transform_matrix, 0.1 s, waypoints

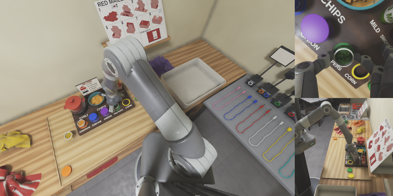R 431 427 70, 2 12 -99, 98 -19 0, 46, tips 0 -36 176, 30 100 174, 0 33 178, -30 101 173. Base. Camera 7 159 922, 51 2 -86, 4 -100 0
matrix: 0.187 0.982 0.025 0.431 0.975 -0.189 0.120 0.427 0.123 0.002 -0.992 0.070; gripper: 0.046; thumb: 0.000 -0.036 0.176; index: 0.030 0.100 0.174; middle: 0.000 0.033 0.178; ring: -0.030 0.101 0.173
base: 0.000 0.000 0.000

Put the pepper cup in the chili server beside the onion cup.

matrix: 0.180 0.983 0.025 0.430 0.976 -0.182 0.121 0.428 0.124 0.003 -0.992 0.070; gripper: 0.057; thumb: 0.000 -0.043 0.176; middle: 0.000 0.039 0.178; ring: -0.030 0.100 0.173
base: 0.000 0.000 -0.001
